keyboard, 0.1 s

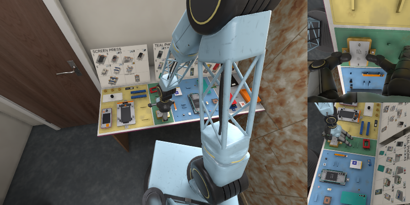R 65 787 409, 0 100 0, -15 0 99, 38, tips 0 -32 158, 30 122 159, 0 30 160, -30 122 159. Camera 816, 0 84 54, 100 0 0

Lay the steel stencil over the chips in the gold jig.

> f1 x1
